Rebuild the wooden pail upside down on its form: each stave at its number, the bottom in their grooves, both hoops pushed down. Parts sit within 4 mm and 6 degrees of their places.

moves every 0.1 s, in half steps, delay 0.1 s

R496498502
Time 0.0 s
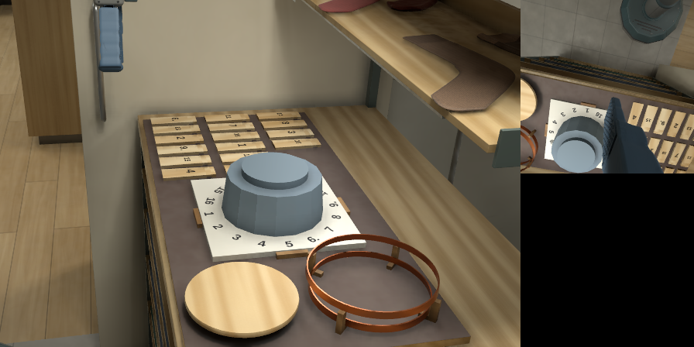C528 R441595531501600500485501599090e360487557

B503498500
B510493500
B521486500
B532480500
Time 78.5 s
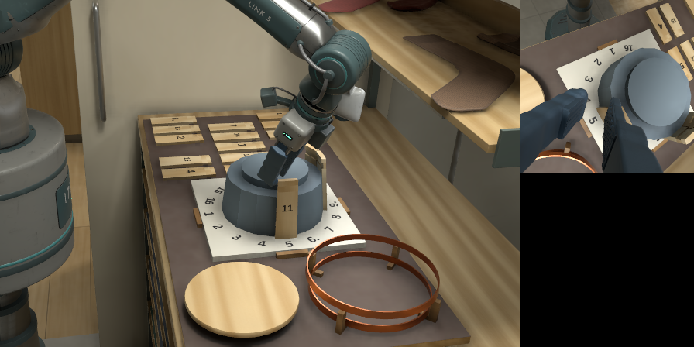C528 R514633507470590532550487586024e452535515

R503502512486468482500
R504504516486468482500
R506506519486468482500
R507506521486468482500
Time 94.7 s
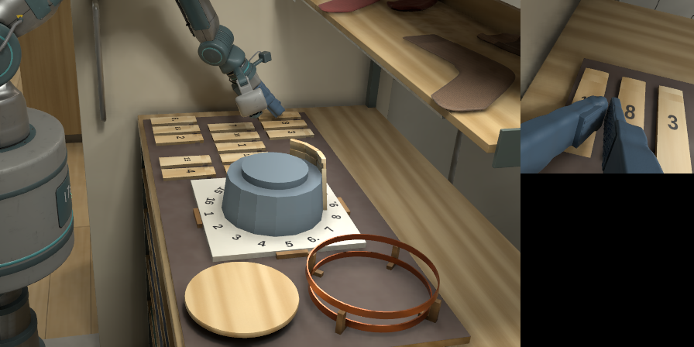C528 R521666657565573522522510403003e438542604

R500504494
R501498491
R500498485
R501496482
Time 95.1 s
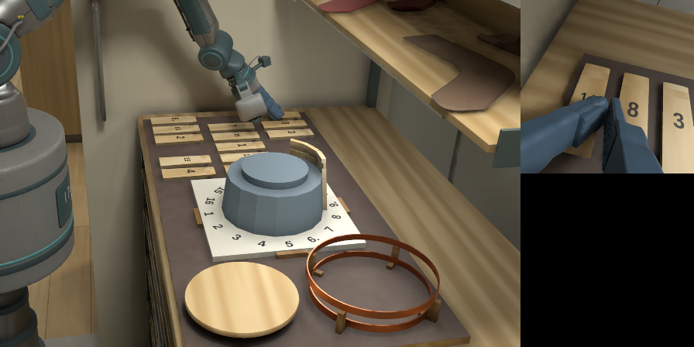C528 R521669657565573522522510403003e439544604

R500496485
R501494491
R500492494
R499484498
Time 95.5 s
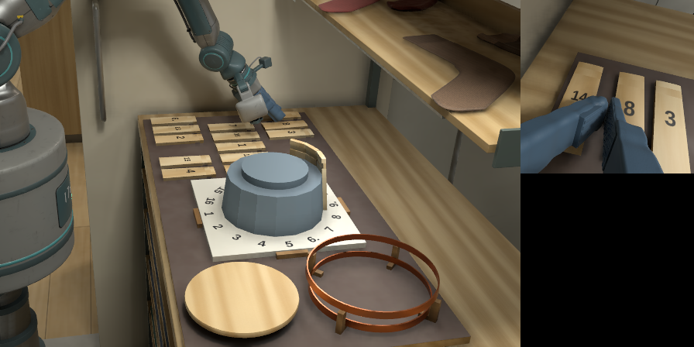C528 R522668654565573522522510403003e439543603

R497474499
R497468499
R497466497
R499476498
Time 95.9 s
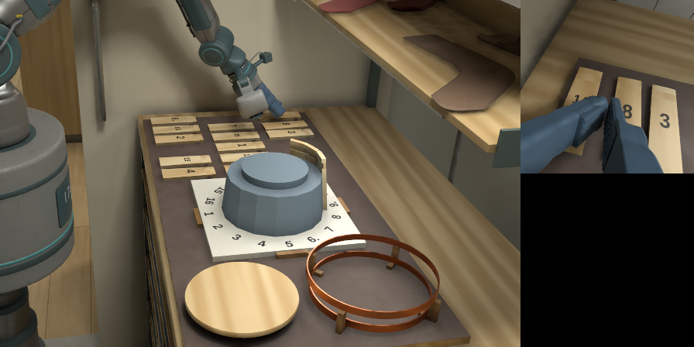C528 R522664655565573522522510403003e438540602

hold
hold
hold
R497496497
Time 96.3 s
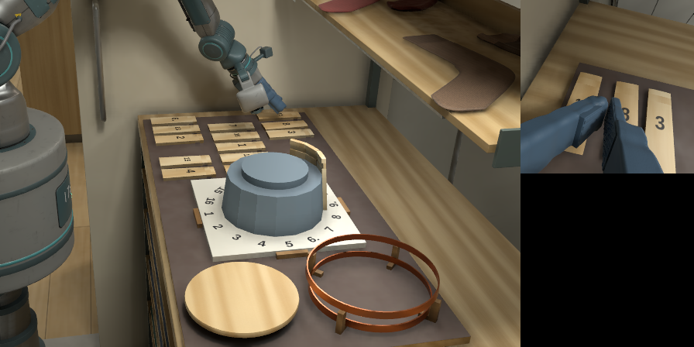C528 R522662655565573522522510403003e437539601

R498494496497500497540
R501490493489504494500
R507488486482508493500
R511490480474512496500
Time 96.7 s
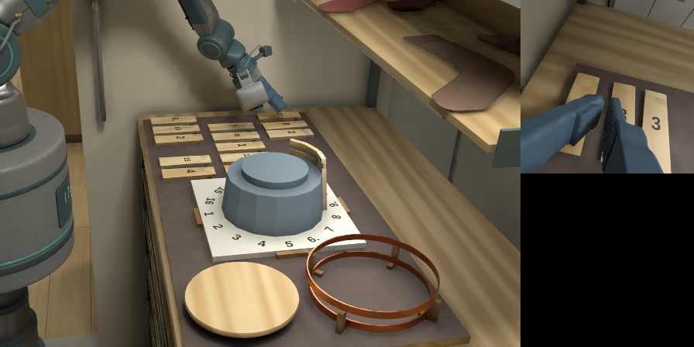C528 R523661654567572518521504402016e437539602

R514496472470512502500
R514502472472510510500
R514504470477506518500
R514504472484500524500
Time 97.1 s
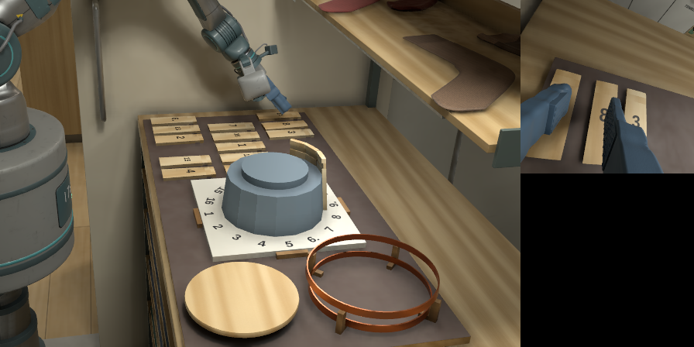C528 R526661649565576499514486402043e436541604

R513504473492494527500
R511506476496488528500
R507506482501486523500
R505510487503488518500
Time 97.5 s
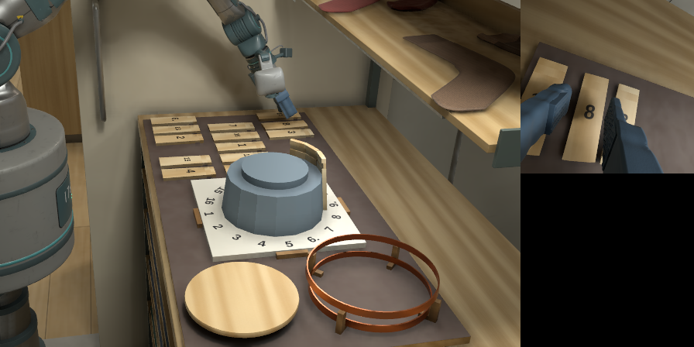C528 R529662645551586497522484404043e441543601

R501508493505492511500
hold
hold
R498496496
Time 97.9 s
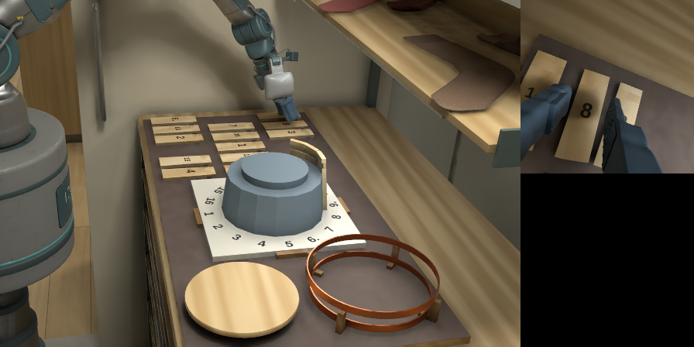C528 R530664644545589501527487405043e444544598

hold
hold
hold
R497508499497498497500
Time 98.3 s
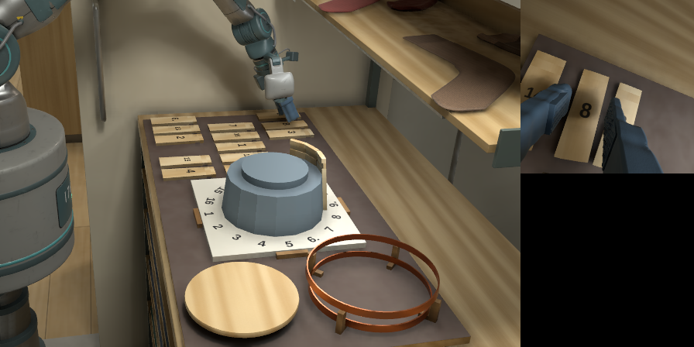C528 R530664644545589501527487405043e444544598

R500520500496498495500
R500528500496500495500
R499524498
R497516499
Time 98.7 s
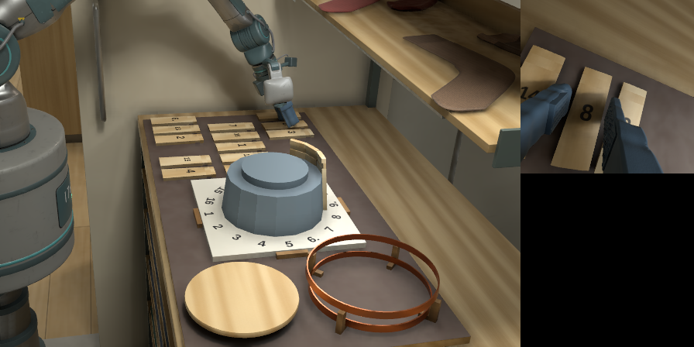C528 R530669644547588499527484405043e444546600

R497508499
hold
hold
R497506497498500501486
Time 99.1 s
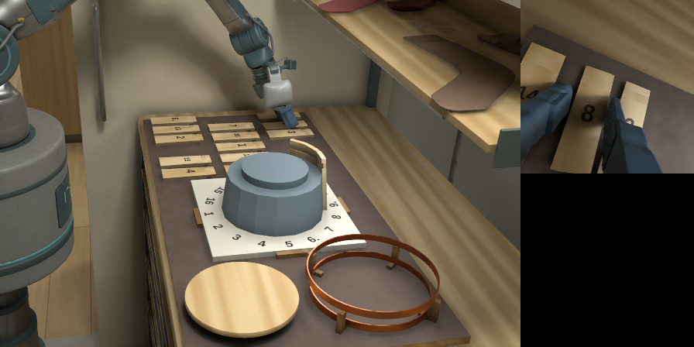C528 R530670644547588500527485405042e445548600

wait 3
R498504494
hold
hold
R498494494
R498486494499498498500
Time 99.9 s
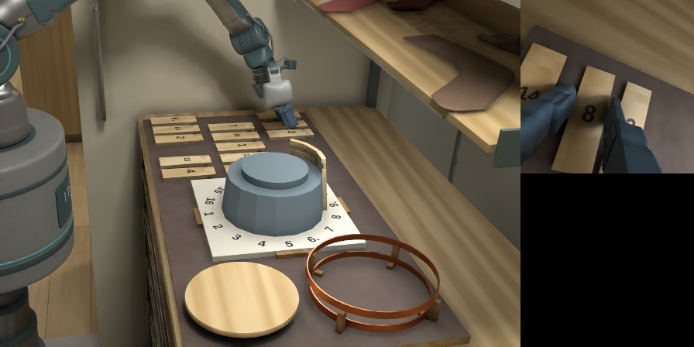C528 R530670644547588499527485405037e445548600

R501480493498488494500
R502478490496478491500
R503480481498470490500
R504480474498464490500
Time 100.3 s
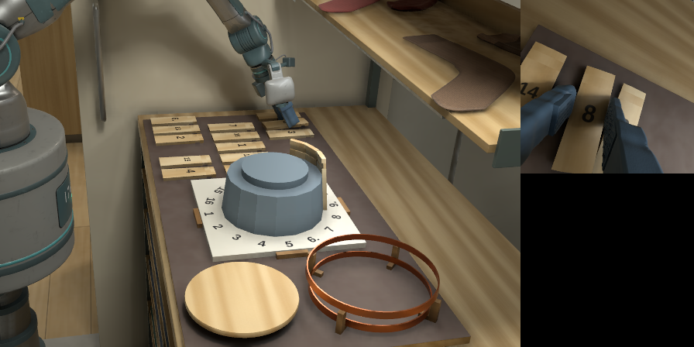C528 R530667643550587501534482408037e444545599

R507480469499462492500
R506482467499462492500
R506484467500462494500
R502488469501462497500
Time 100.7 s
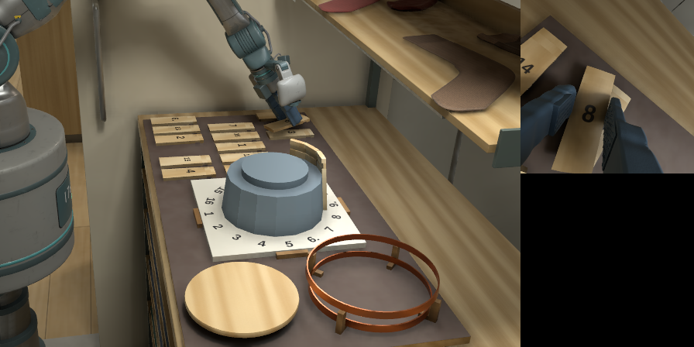C528 R532664638553584513555478419037e444539592

R503490475502468499500
R501494482502474499500
R501494487502478499500
R498494486502474499500
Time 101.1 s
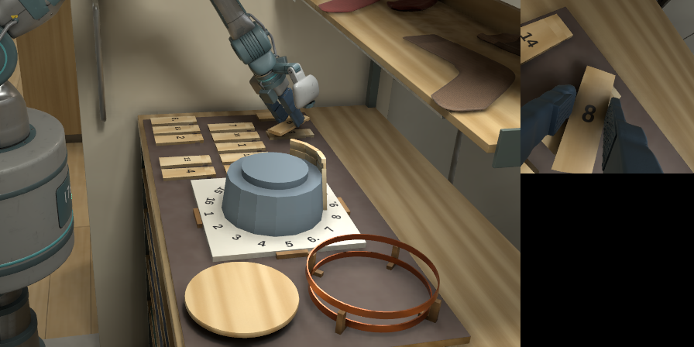C528 R533662633550583526572477434037e446536585

R499496481501466502500
R499498481500462504500
R499500481500462504500
R499498481499462503500
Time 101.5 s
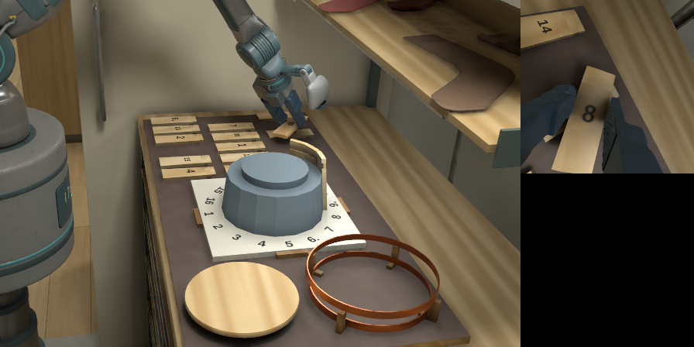C528 R533662631542583536585478451037e449536580

R500498478499460503500
R501500471497460503500
R503502466498462505500
R503500460496462506500
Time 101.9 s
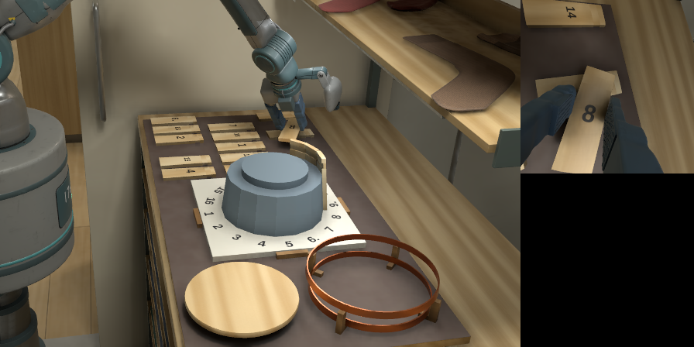C528 R534662626529585545595480477037e453538574

R503500455493462505500
R502502454493462505500
R502504458493464505500
R501502467493468505500
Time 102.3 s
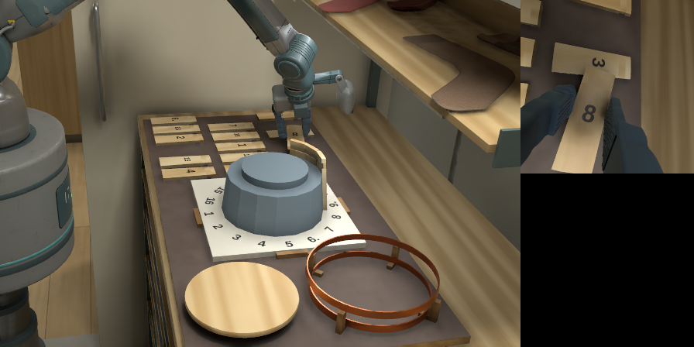C528 R534663618513587547598483504037e458542568

R499502481494476502500
R497500493496486502500
hold
R498498501500498500500
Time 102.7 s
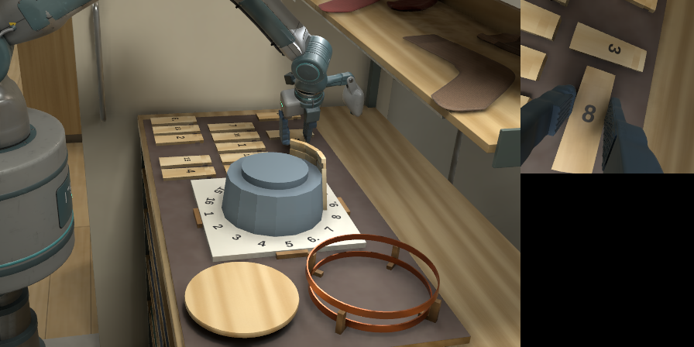C528 R535664613503589545597486522037e461546566

hold
hold
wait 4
R497514499
R496528500
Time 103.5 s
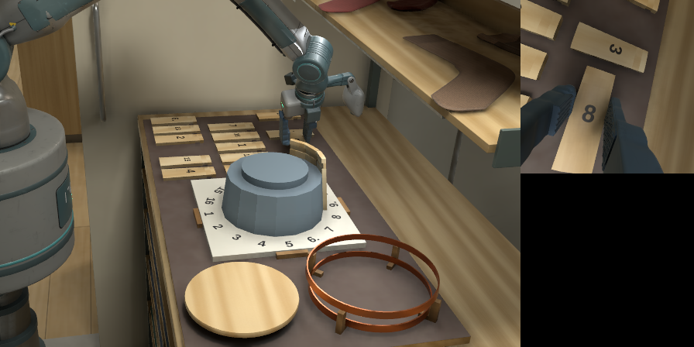C528 R535664613502589545596486522037e461546566

R496530500
R498518501
R497508499
R499502498500500500511
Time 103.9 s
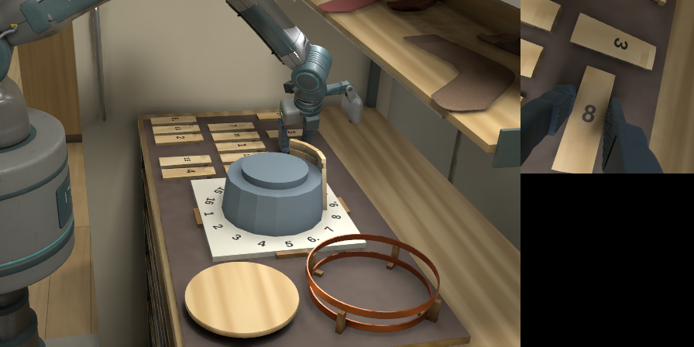C528 R534669614502589545596486522037e463549566

hold
hold
hold
hold
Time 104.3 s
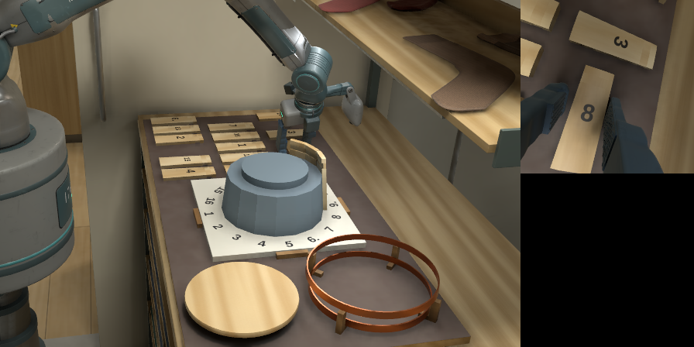C528 R535670614502589545596486522048e463550566

R497498499
R500496500
hold
hold
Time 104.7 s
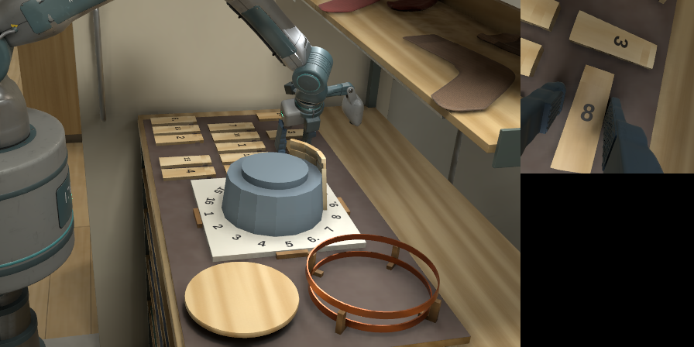C528 R535670614502589545597486522049e463550566

hold
R499488498
R497478499500502500500
R497474499502512499500
R494480500504524498500
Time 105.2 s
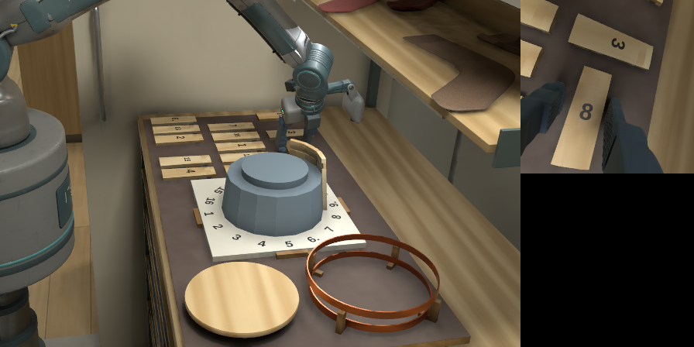C528 R535667614503589545597486521049e462549566

R492484501504534498500
R492484501504538498500
R491486499504540498500
R490488498504540498500
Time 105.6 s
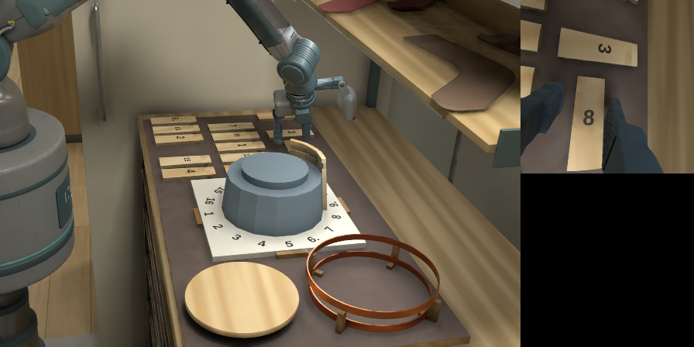C528 R534664614514588546599485498049e458542566

R490488498501540497500
R493490499501540497500
R493490499501538497500
R494492496499538498500
